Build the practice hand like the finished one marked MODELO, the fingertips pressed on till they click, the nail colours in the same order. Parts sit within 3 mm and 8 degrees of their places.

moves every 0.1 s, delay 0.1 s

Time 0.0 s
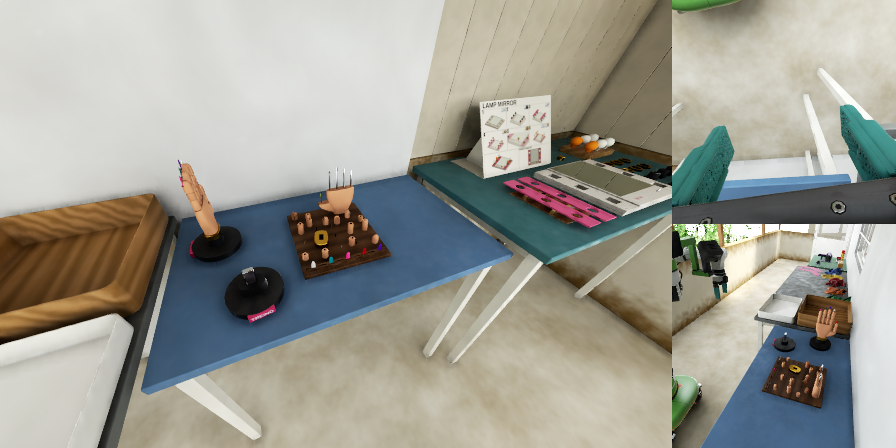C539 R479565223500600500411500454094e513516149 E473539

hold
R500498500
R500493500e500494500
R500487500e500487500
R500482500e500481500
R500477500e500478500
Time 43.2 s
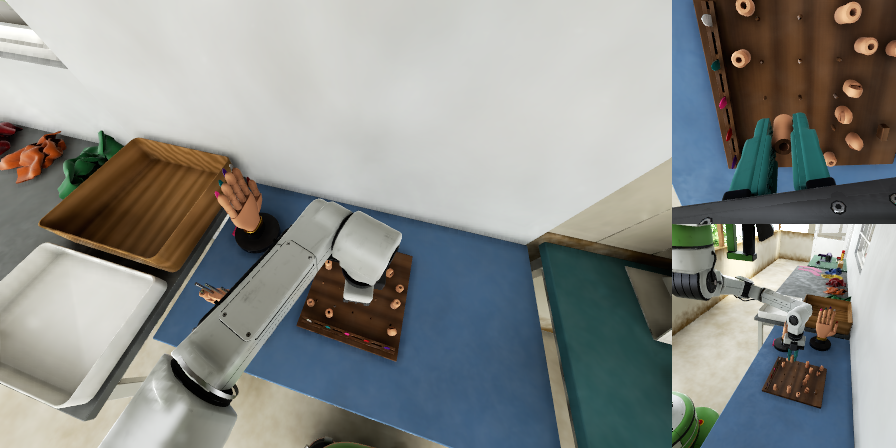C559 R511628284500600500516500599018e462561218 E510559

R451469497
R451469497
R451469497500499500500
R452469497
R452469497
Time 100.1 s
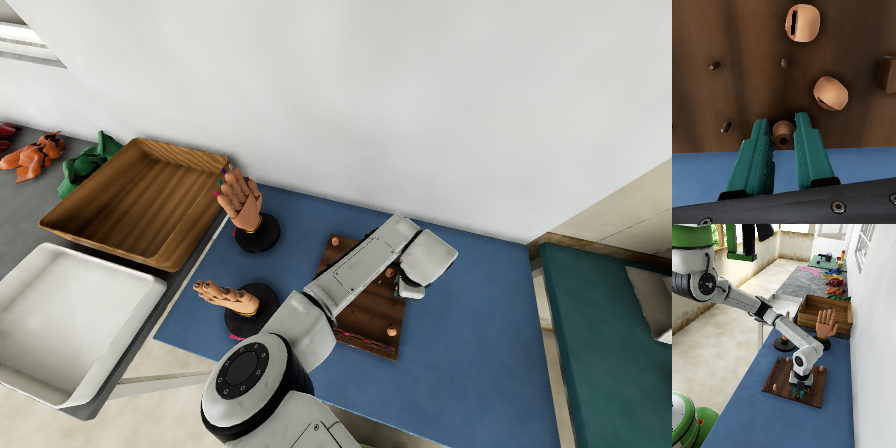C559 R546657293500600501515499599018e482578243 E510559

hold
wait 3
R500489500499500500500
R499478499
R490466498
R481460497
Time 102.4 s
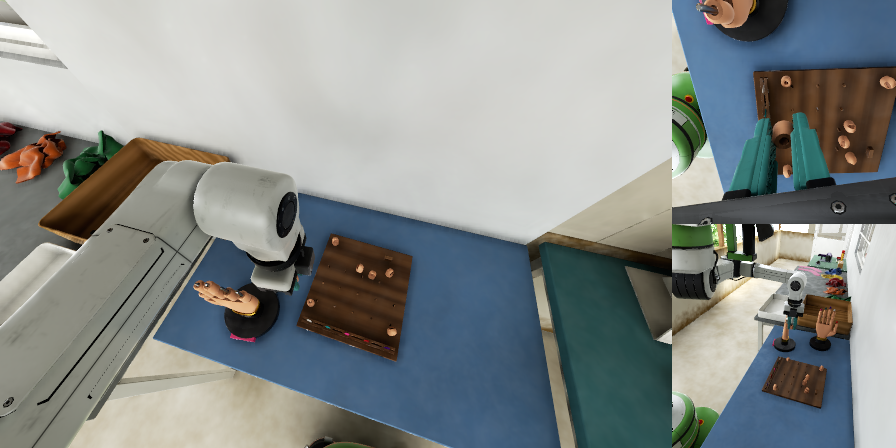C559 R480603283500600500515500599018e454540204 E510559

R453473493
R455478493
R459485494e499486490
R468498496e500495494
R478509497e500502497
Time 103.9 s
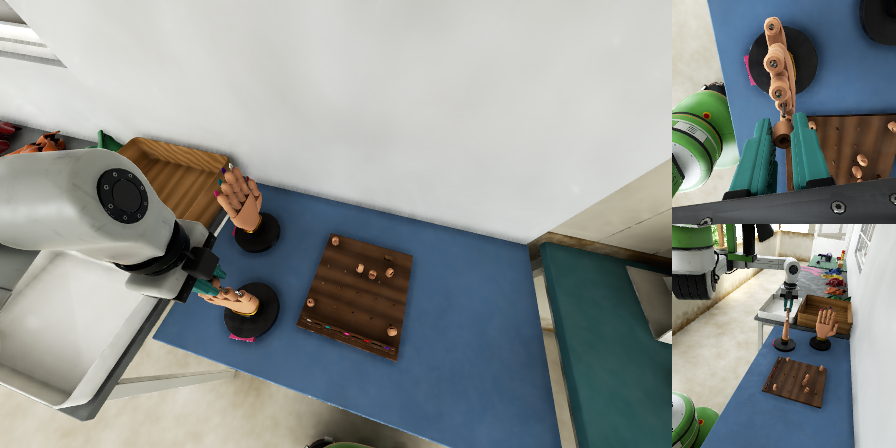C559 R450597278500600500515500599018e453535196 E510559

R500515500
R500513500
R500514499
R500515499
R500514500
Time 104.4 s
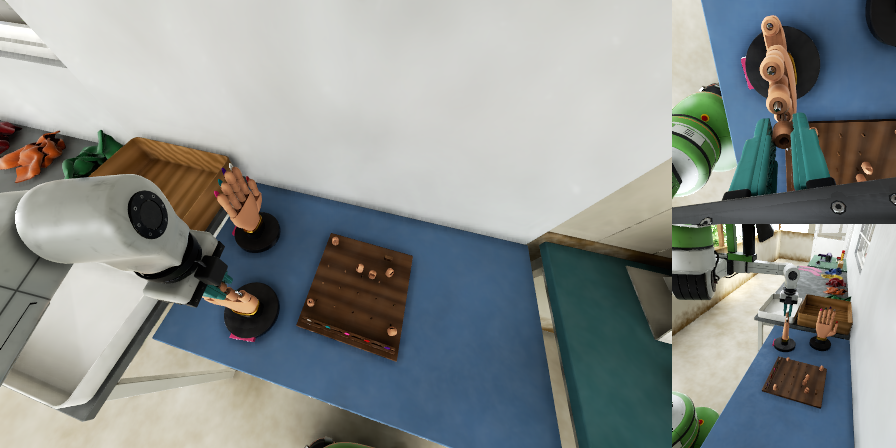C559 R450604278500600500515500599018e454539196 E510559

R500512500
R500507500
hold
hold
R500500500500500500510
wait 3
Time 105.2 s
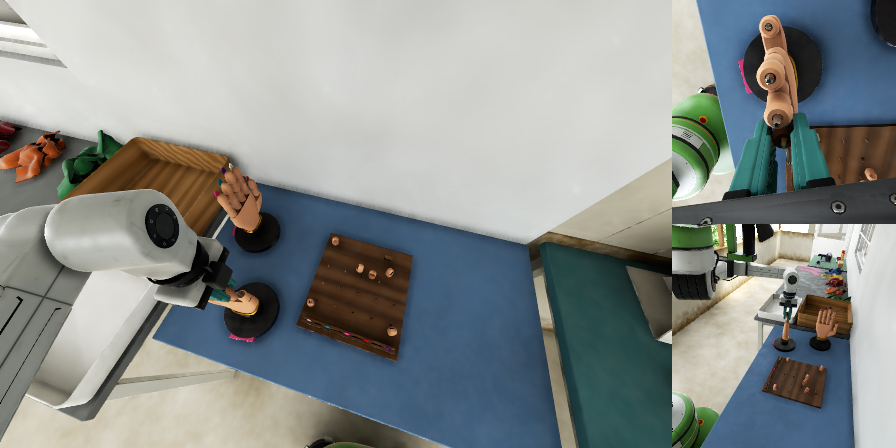C559 R450608278500600500515500599018e454542196 E510559

hold
hold
hold
hold
R501490500
R501480500501499500500
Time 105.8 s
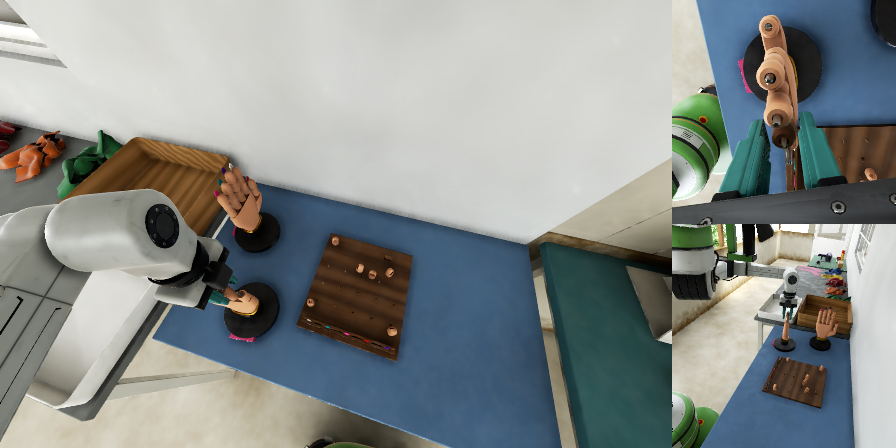C559 R450608278500600500515500599028e454541196 E510559

R505475500501498500500e498484498
R511478501500496500500
R525491503500493500500
R537506505500489500500
R544518505500487500500
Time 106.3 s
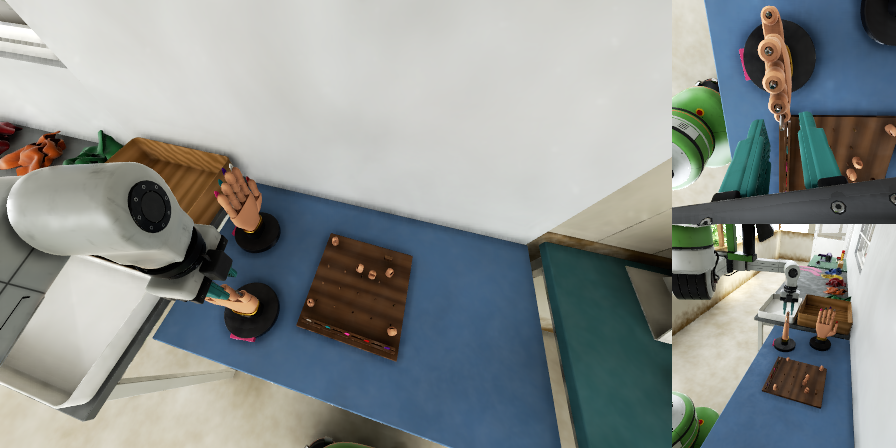C559 R457600279500600501507499600028e453538197 E510559

R545524505500486500500
R542530505500487499500e504520513
R538535505500488499500
R531540504500490500500
R526544503500492500500
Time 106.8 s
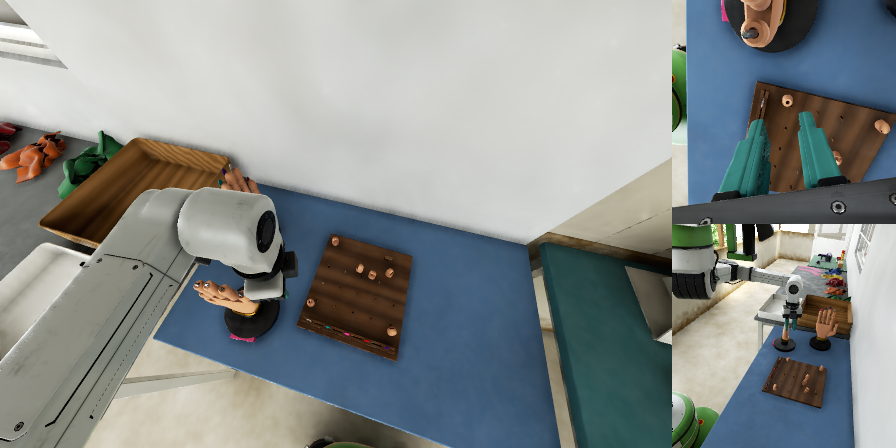C559 R477614282500600500485500599028e455547202 E510559

R518547502500494500500
R512546501500496500500
R507541501
R503534500e506515502
R501524500
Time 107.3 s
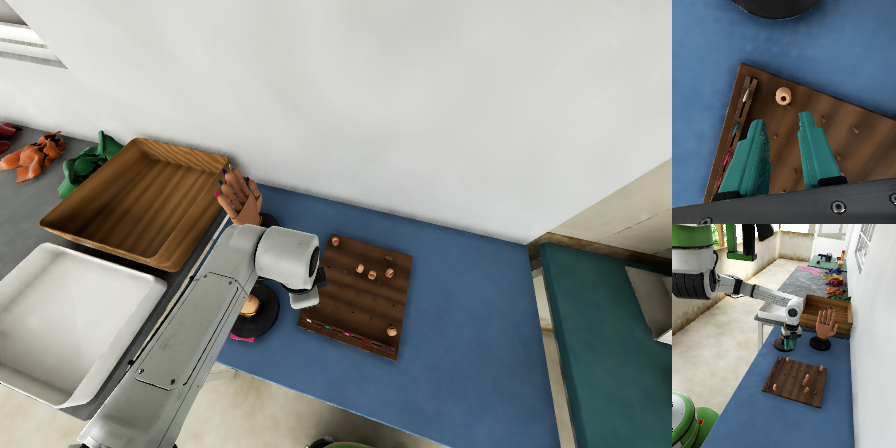C559 R486637283500600500476500597028e460562206 E510559

R500515500
R500508500
hold
hold
hold
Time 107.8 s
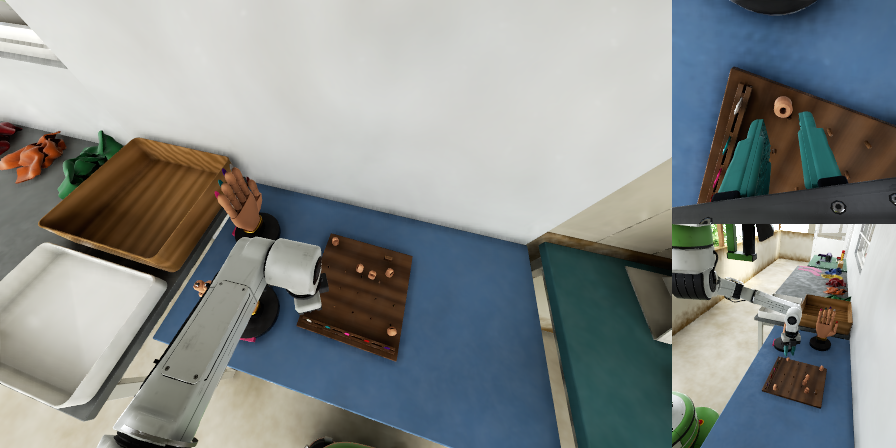C559 R486645283500600500476500597028e461565207 E510559

hold
R500508500
R500518500500499500500
R501522500
R501521499
R500518499
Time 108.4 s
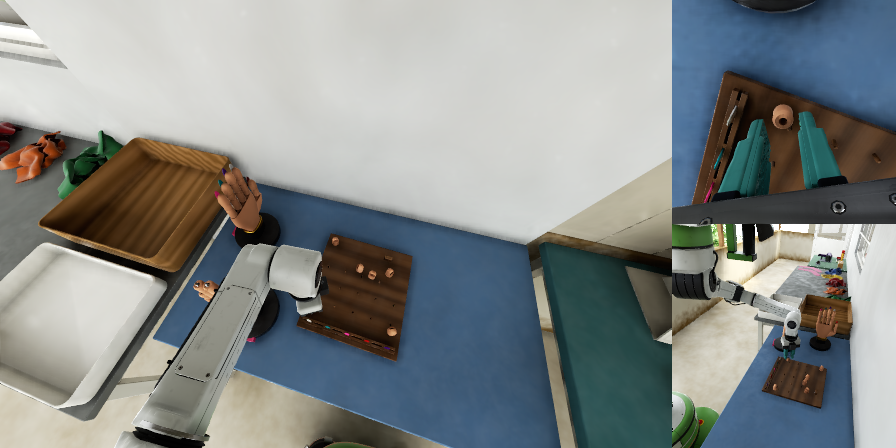C559 R487652283500600500475500597028e463569207 E510559

R500514500
R500507500
R500502500
hold
R500500500500500500482
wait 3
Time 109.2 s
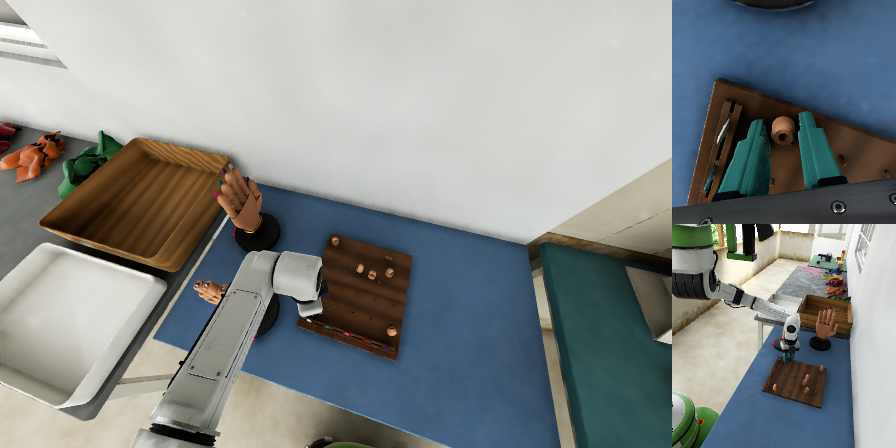C559 R486657283500600500475500597028e465572208 E510559

hold
hold
hold
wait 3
R500488500
R500475500
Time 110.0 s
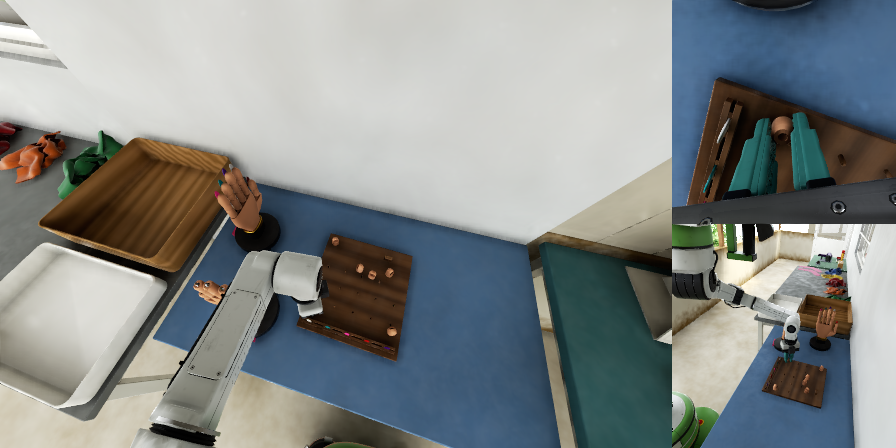C559 R486657283500600500475500597018e464571207 E510559

R499461499
R498452499500501500500
R495446499500502500500e487469497
R492444499500503500500
R488445498499505500500
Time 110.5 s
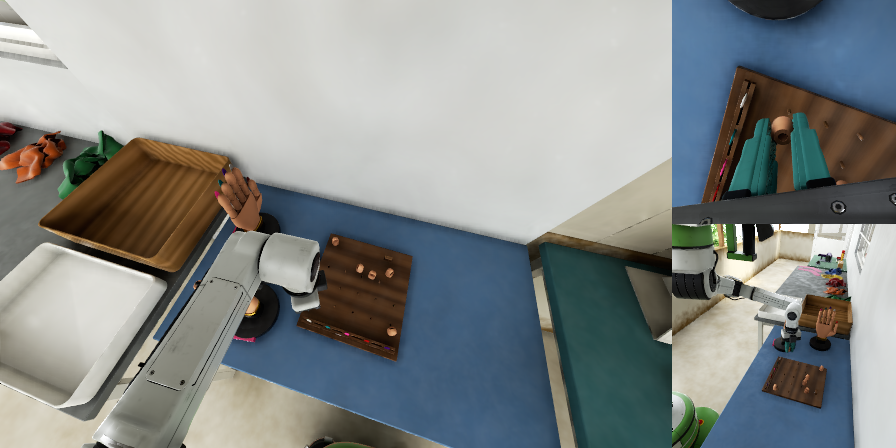C559 R485634283500600501477499597018e458558205 E510559

R485447497499506500500
R480449496500508500500
R474451495500510500500
R468455494500512500500e494470487
R465459493500514500500e495471485
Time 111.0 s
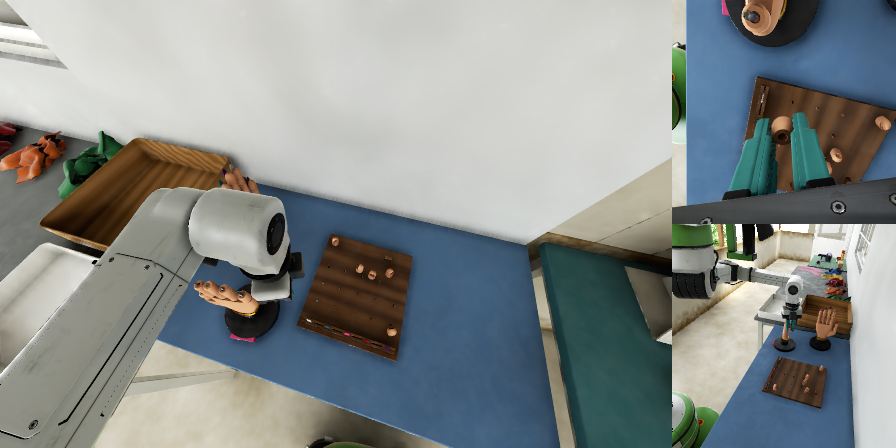C559 R474606281500600500491500600018e454542200 E510559

R465467493500514500500e497477488
R468476494500513500500e498482489
R475491495500510500500e500494494
R483505496500507500500e501503496
R492514498e501507499
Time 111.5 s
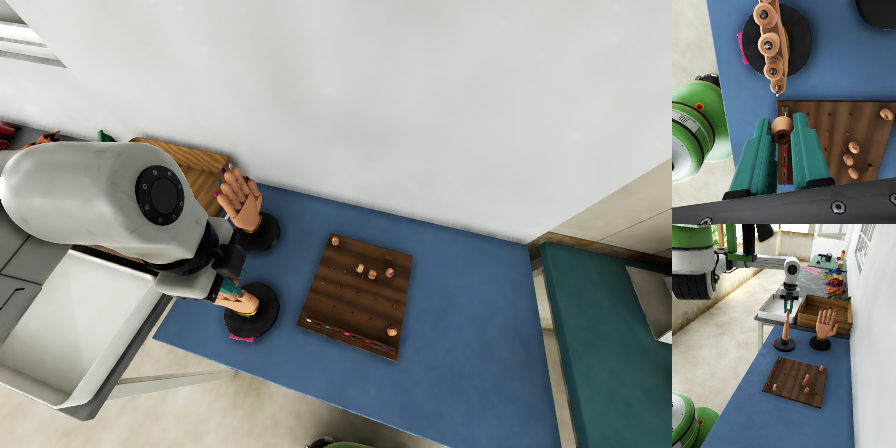C559 R459594278500600500512500599018e453534195 E510559

R497515499e500506499
R500509500e500504499
Re500501500
hold
hold
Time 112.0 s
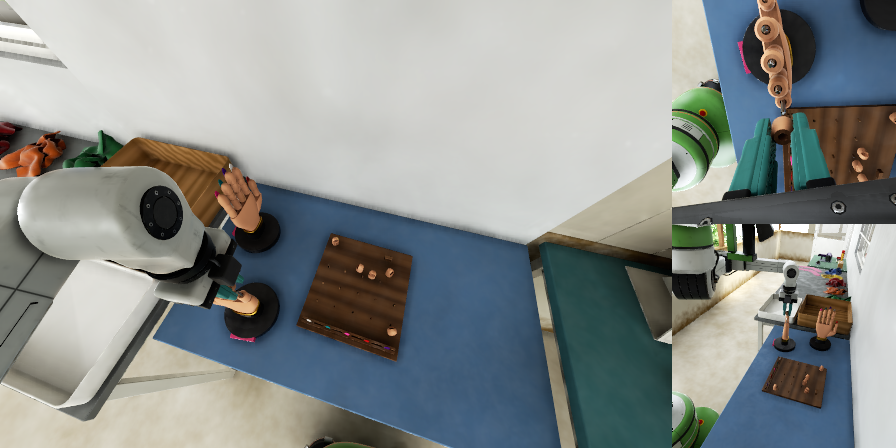C559 R457599277500600501515499599018e453537195 E510559

hold
R500507500
R500514500499500499500
R501515500
R500512500
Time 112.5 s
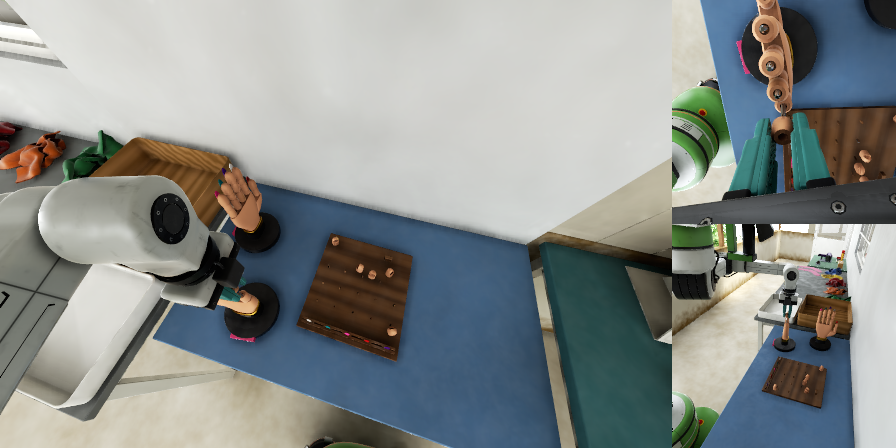C559 R457603277501600500515500599018e454539195 E510559

R500513500
R500516500
R500515500
R500512500
R500507500
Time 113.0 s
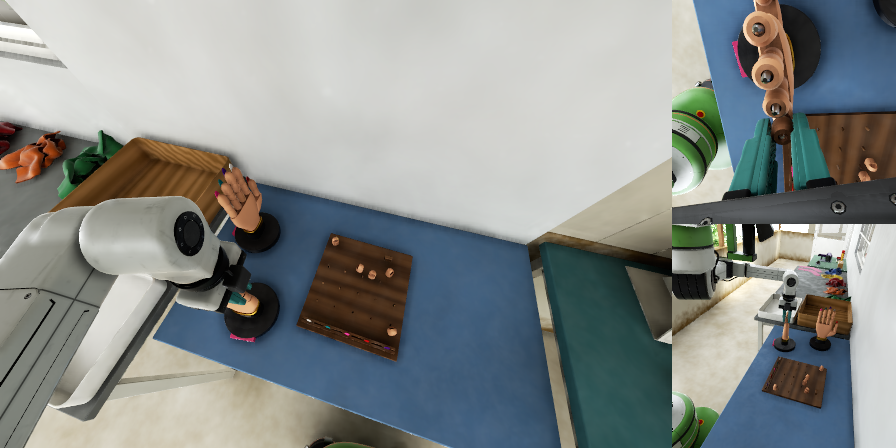C559 R457611277501600500515500599018e454544195 E510559

hold
hold
hold
R501500500500500500510
hold
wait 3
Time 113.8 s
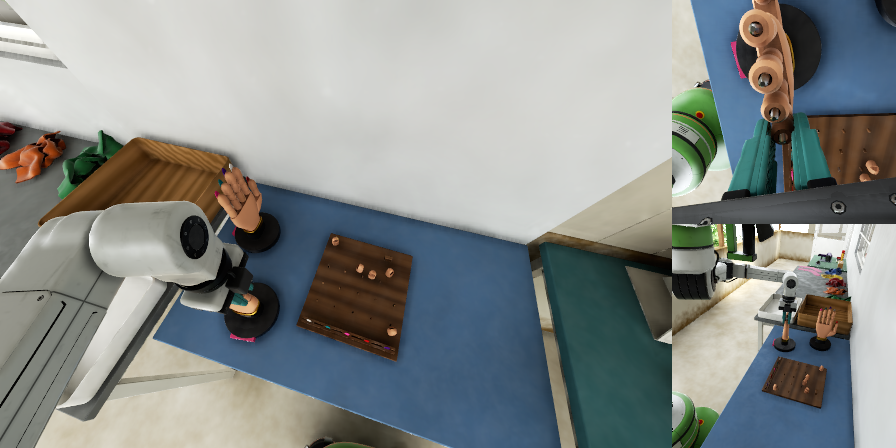C559 R457611277501600500515500599027e454544196 E510559

hold
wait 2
R500489500
R501479500
R505474501501501500500
R512478504e498486502
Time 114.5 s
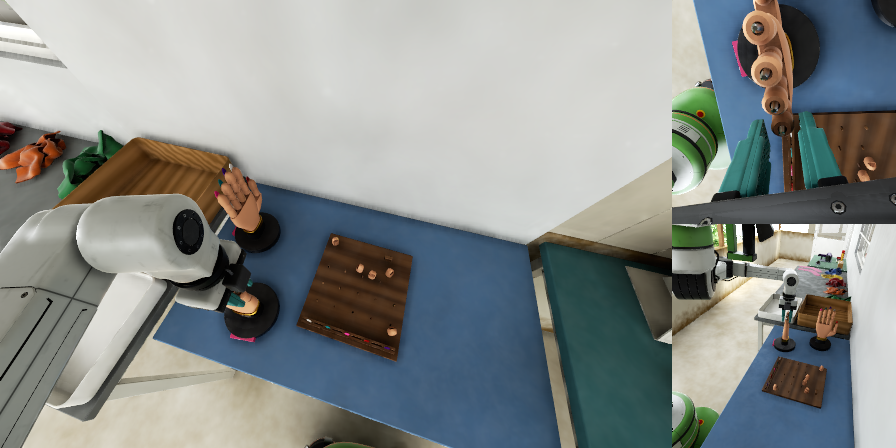C559 R458607277501600500515500599028e454542195 E510559

R526490509500503500500
R539504513499505500500
R546516516500505500500
R546520516500505500500
R546523515500505500500
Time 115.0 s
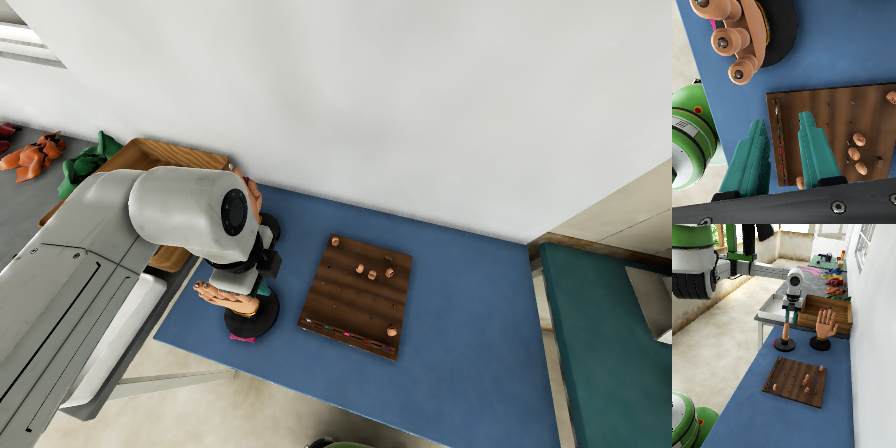C559 R472605283501600500521500598028e454541202 E510559

R546523515500505500500e506514529
R546523515500505500500e508513532
R546523516500506500500e510515533
R546523516500506500500e513517535
R545523515501505500500e515517534
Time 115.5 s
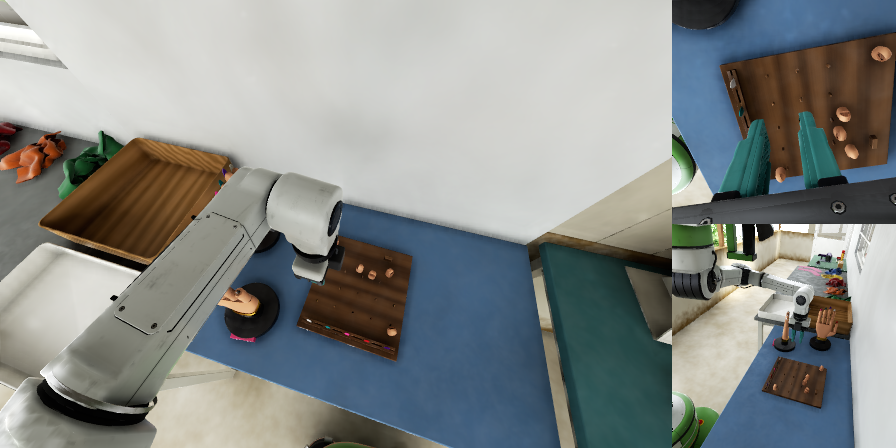C559 R499619292500600500531500595028e459551222 E510559

R545524515501505500500
R544525515500505500500
R541528514500505500500
R537529512500504500500
R527530509500503500500
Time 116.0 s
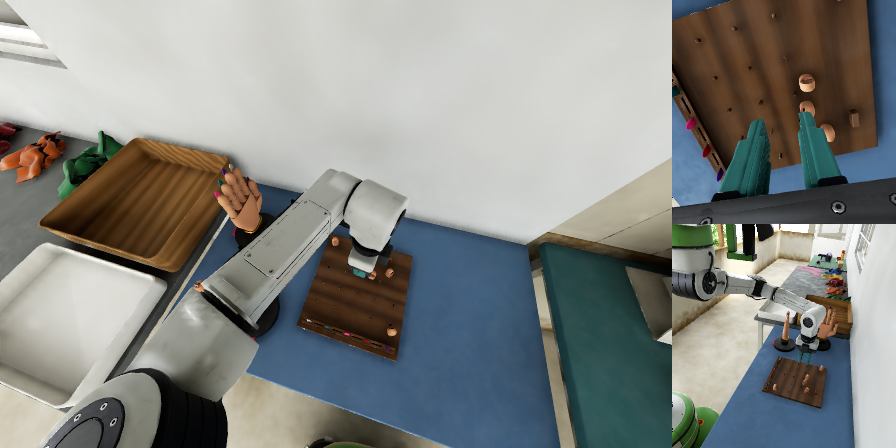C559 R522633300500600500540500592028e470561239 E510559

R516529506
R506523502
R502516500
R500508500
R500502500
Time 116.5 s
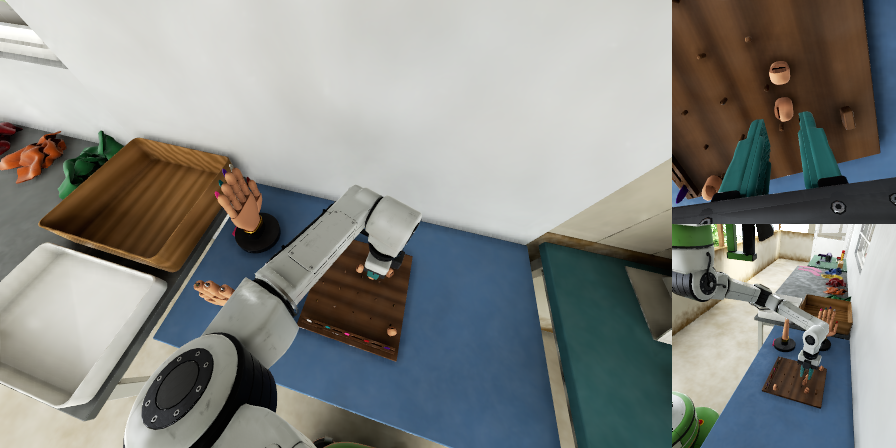C559 R528644302500600500541500591028e474567242 E510559

hold
hold
hold
R500508500
R500517500501501500500
R500522499
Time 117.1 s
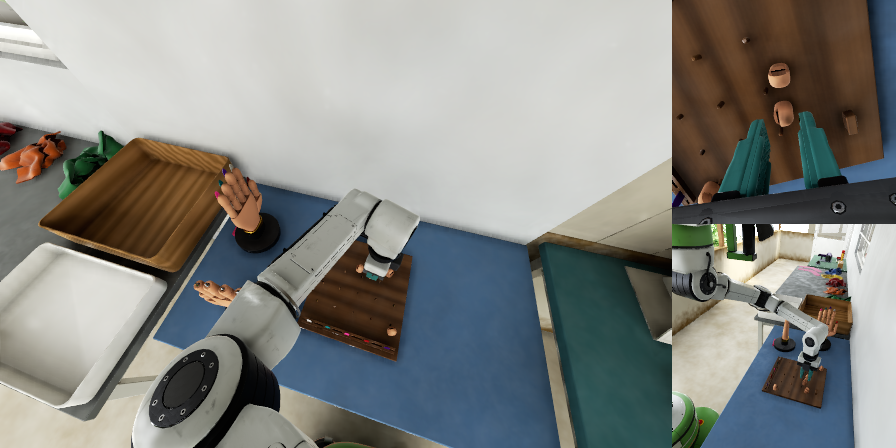C559 R528648302500600500542500591028e475569242 E510559

R499520499e504507500
R500517500
R500514500
R501509499
hold
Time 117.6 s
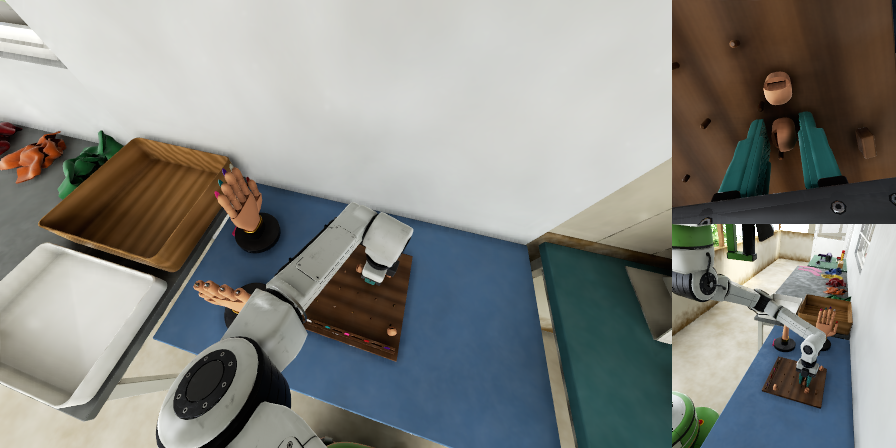C559 R528656302500600501542499591028e476572241 E510559

hold
R499499500500500500482
hold
hold
hold
hold
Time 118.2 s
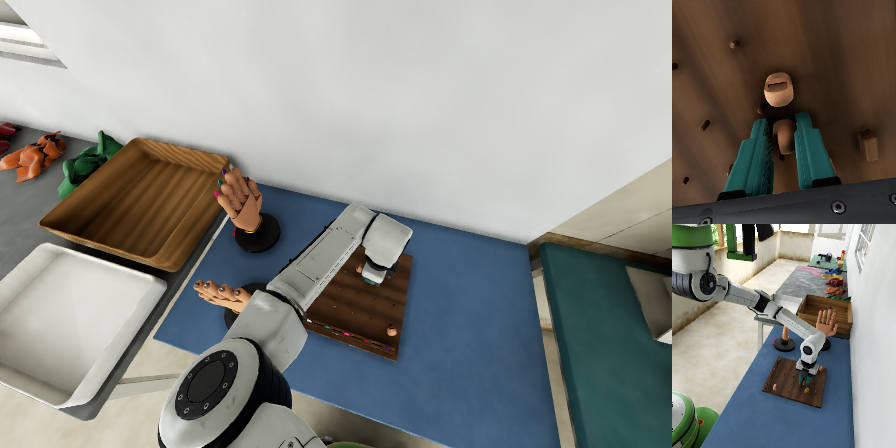C559 R527657302500600501542499591019e477572241 E510559

hold
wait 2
R500489500
R500477500
R497463499499499500500
R493454498
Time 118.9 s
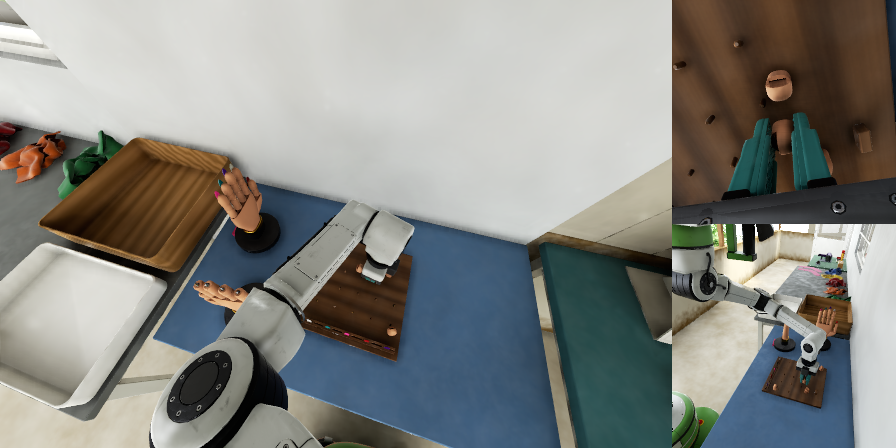C559 R527650302500600501542499591019e474568241 E510559

R484450497500499500500
R476452495500498500500
R469456494500497500500e480471484
R463460493499497500500
R458465492499497500500
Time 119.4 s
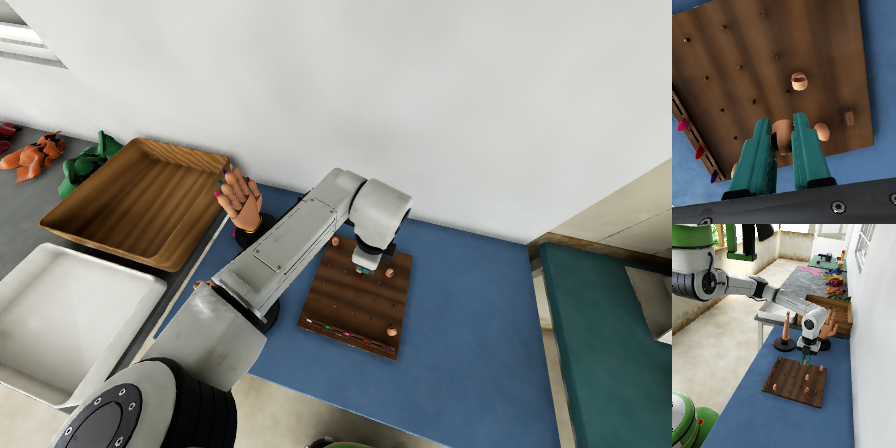C559 R518628300500600501539500592019e466557236 E510559

R455470490500496500500
R453474490500496500500
R452477490500496500500
R451478491500496500500
R450479490500496500500e491483474
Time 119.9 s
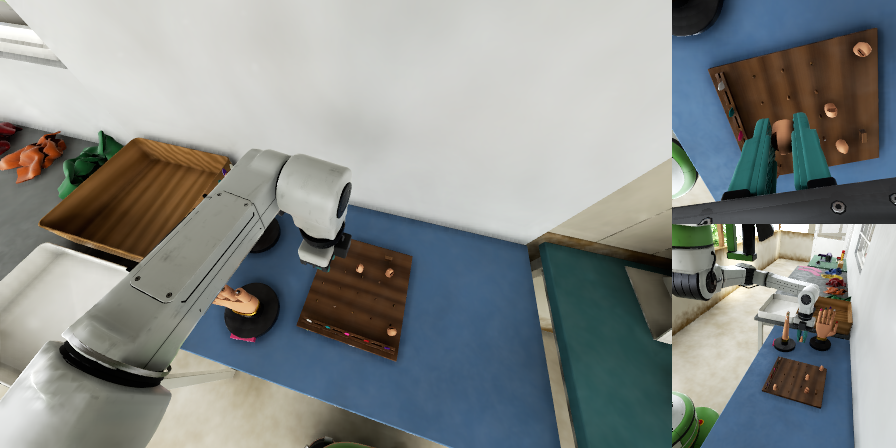C559 R492611294500600500532500595019e457546218 E510559

R449480490500496500500e492482475
R449481490500496501500
R450481489500496501500
R450481489500495500500
R449484489500495500500
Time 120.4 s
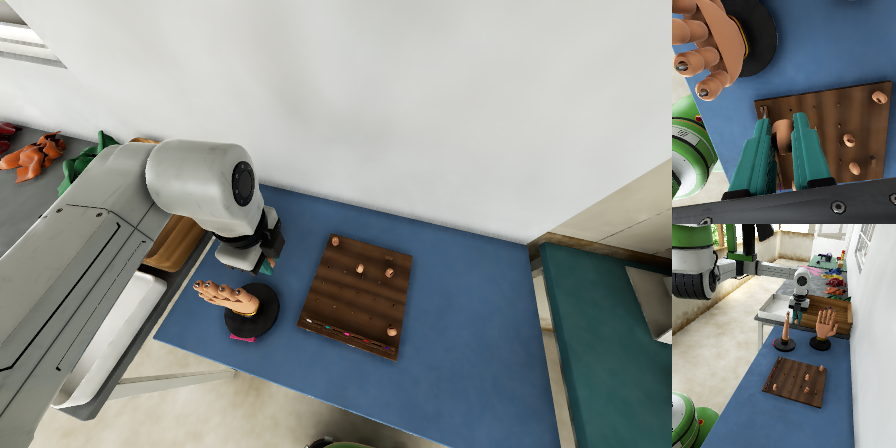C559 R468602289500600500526500597019e454539208 E510559

R448487490500496500500e498489489
R447494490500496501500e499492491
R448503489500496501500e500499494
R455518491500496500500e501509498
R465531493500497500500e501513503
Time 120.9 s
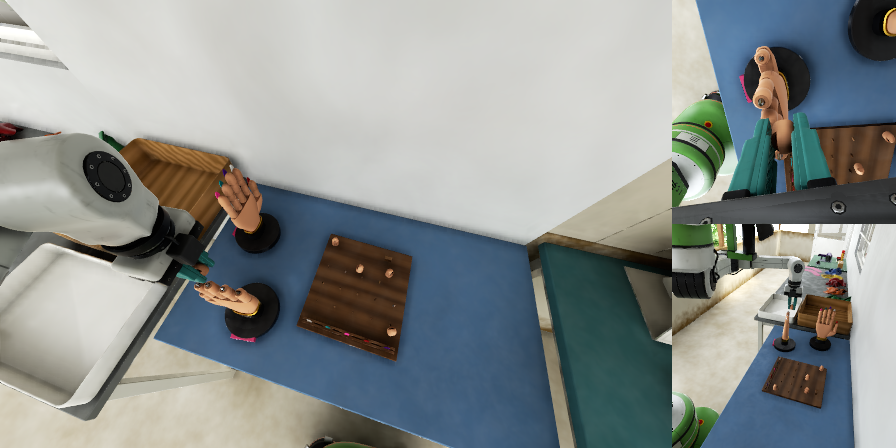C559 R440598284500600500518500598019e453537202 E510559

R479536496e502517504
R491533498500499501500
R498527500
R500518500
R500508500
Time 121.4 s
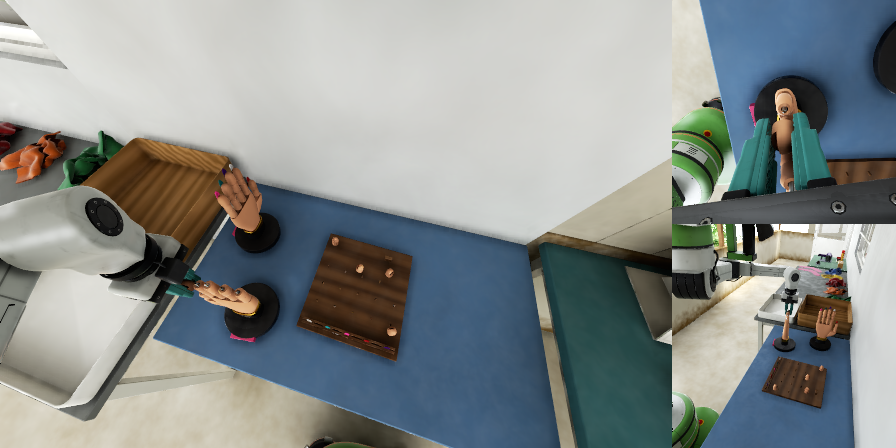C559 R430614281500600500515500599019e455545204 E510559

R500503500
hold
hold
hold
R501505500
R501510500
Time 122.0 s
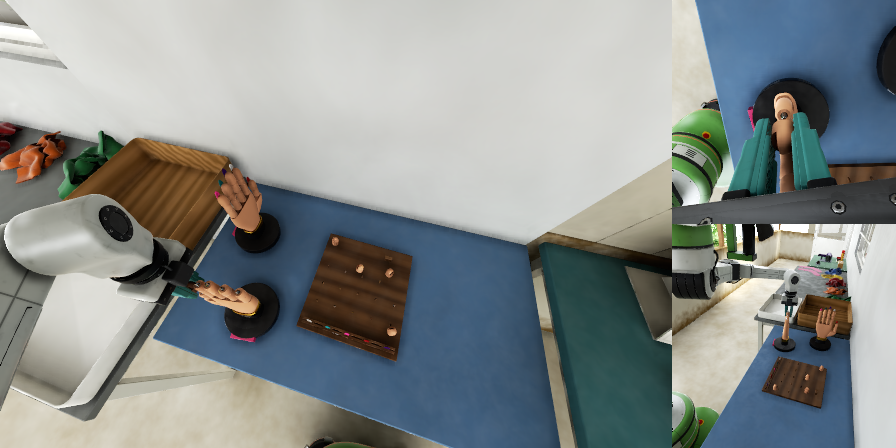C559 R430616282500600500515500599019e455546204 E510559

R501512500
R500510499
R500509499
R499508500
R499509500
